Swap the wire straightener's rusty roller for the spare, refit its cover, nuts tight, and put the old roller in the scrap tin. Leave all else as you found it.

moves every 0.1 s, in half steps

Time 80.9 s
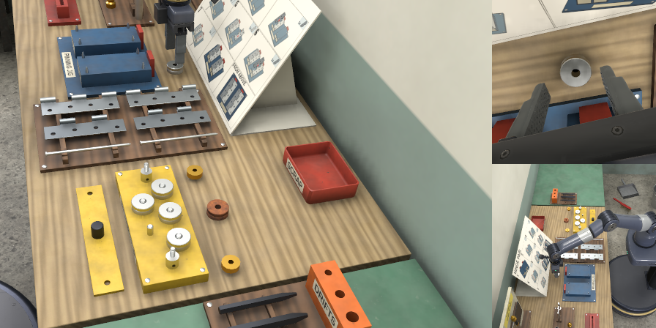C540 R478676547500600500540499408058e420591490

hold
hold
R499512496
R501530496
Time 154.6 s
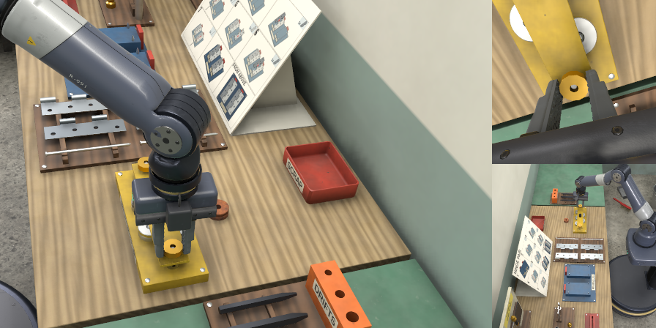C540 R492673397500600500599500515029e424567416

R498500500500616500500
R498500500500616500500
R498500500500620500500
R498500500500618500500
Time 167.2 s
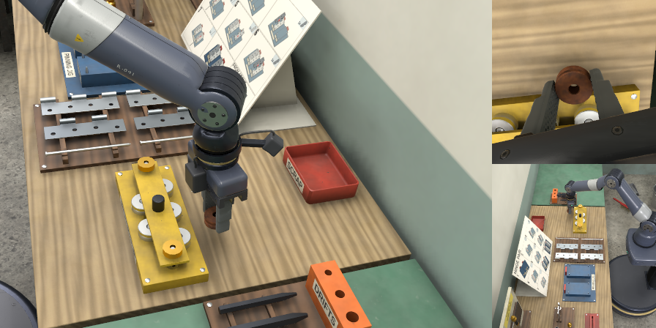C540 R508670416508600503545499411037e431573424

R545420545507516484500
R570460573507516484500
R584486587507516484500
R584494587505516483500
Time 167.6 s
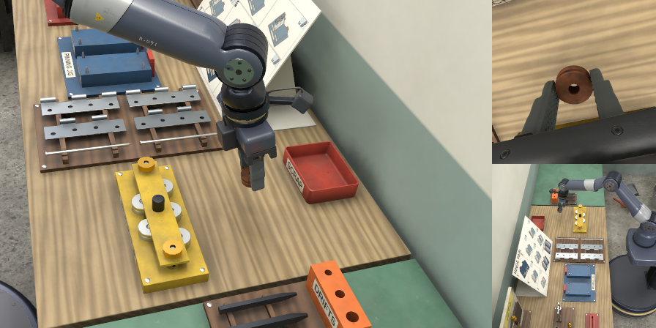C540 R523662432519598507534500406037e432573429

R587500588505516483500
R584504587505516483500
R584518585505516481500
R579530579505516481500
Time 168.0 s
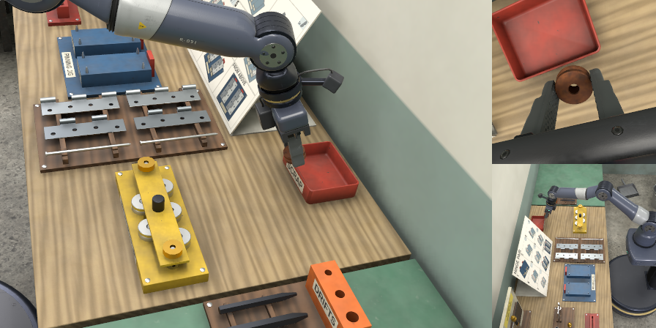C540 R542665451532594507522500402037e440586439

R561534560505516481500
R544528541503514483500
R522512520502508489500
R505504507
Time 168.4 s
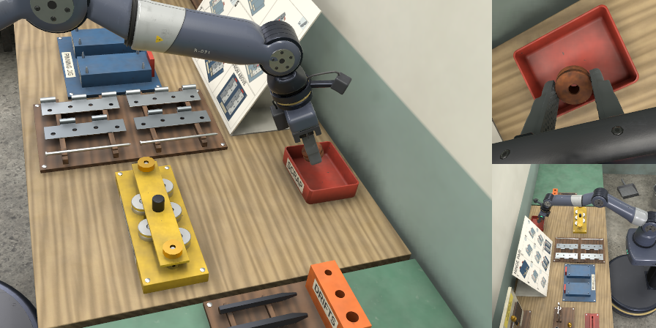C540 R550670460541591506514500401037e444596444

R500498498500502498500
hold
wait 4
R497498496
hold
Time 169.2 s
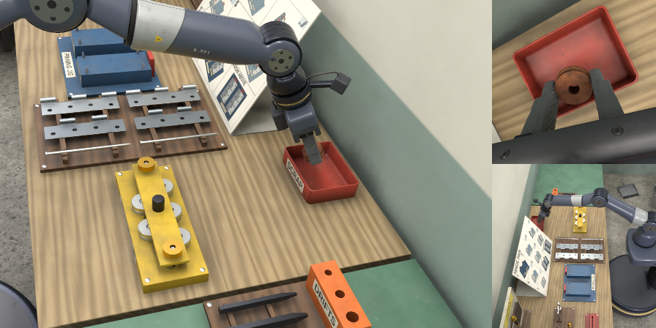C540 R550670459541591505513500401037e444596444

hold
hold
R502518500
R504538501
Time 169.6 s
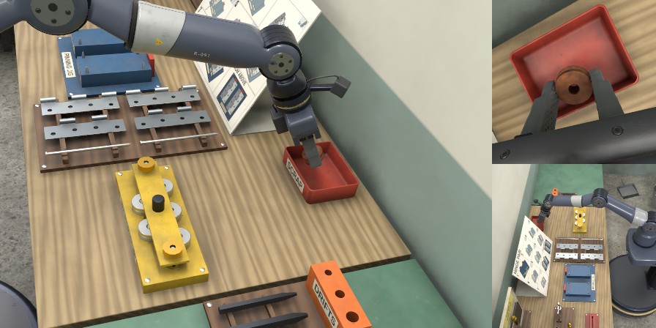C540 R550673459541591505513500401037e445597444

R502548502
R500538500
R498530498
R498518498
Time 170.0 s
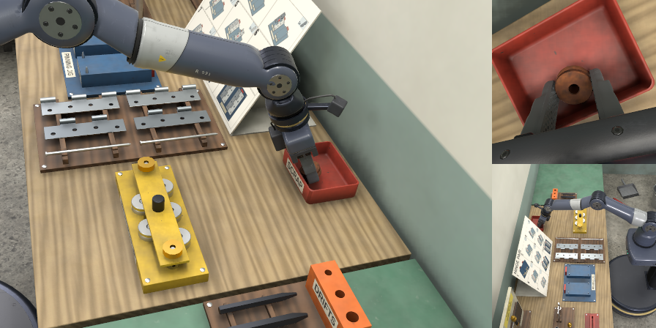C540 R551682459542591505513500401037e447602445

hold
hold
R498498500
hold
hold
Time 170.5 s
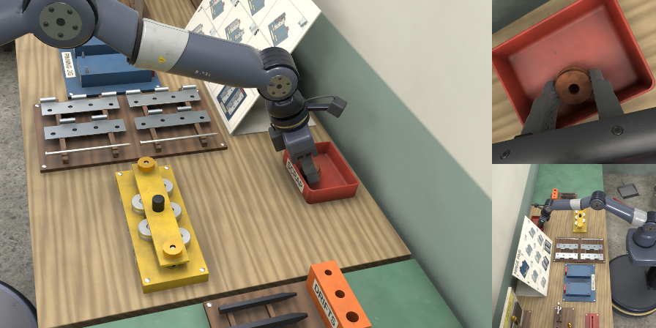C540 R551682459541591505513500401037e447602445

hold
R500498498500500500515
hold
hold
hold
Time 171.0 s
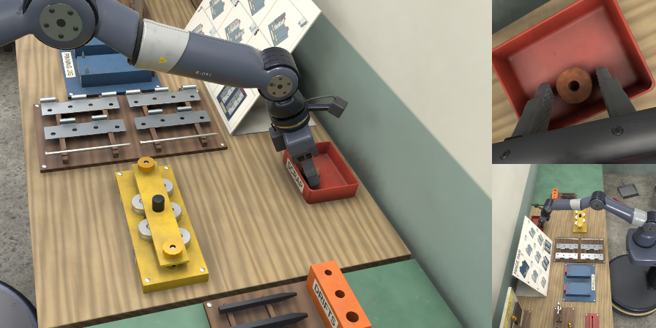C540 R551682459541591505513500401052e447602445

R496490499
R490468500501500504500
R482440499499500508528
R469412495498500513500
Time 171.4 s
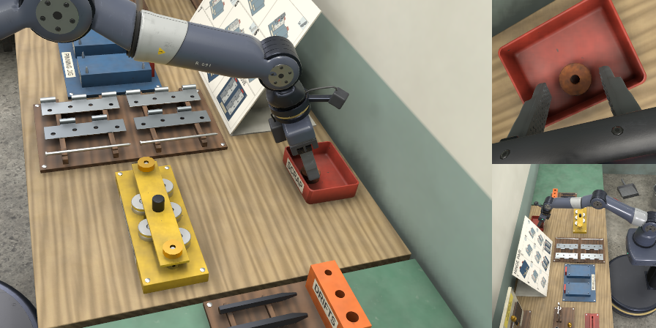C540 R549675459539592505513500401061e445598444

R450400493499500514500
R423410489497500517500
R410428486497500517500
R419450488499500516500
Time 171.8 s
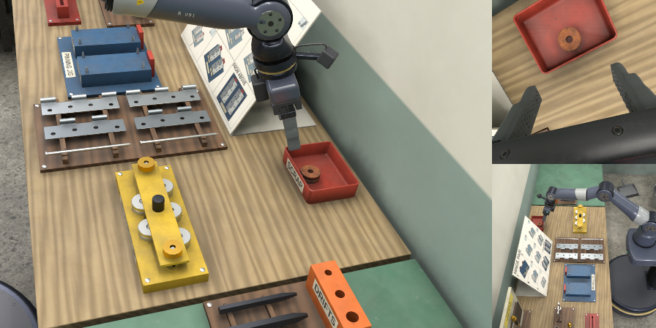C540 R534656457528596503513500401080e436580443

R441472490499500514500
R469488495
hold
R496500499500500502500
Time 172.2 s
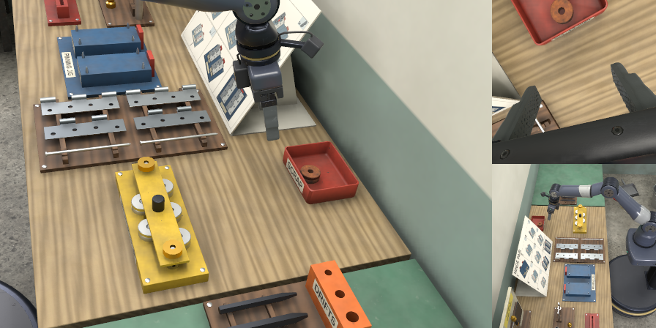C540 R527652456522597503513500401080e432575443

R498500498
hold
hold
hold
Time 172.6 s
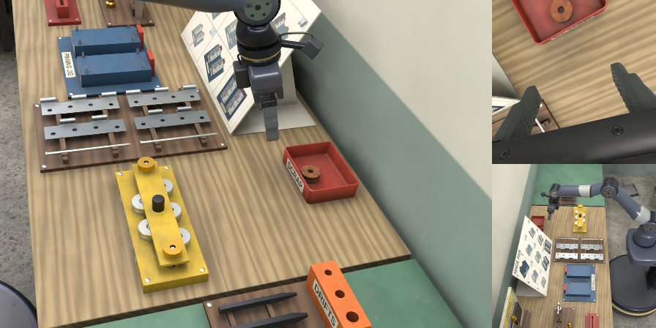C540 R527653456522598503513500401080e433575443

hold
hold
hold
hold
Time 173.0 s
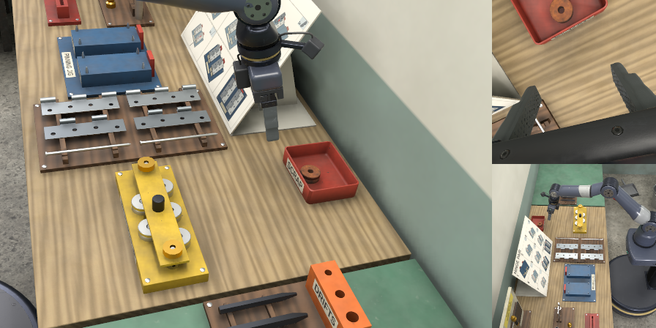C540 R527653456522598503513500401080e433575443

done
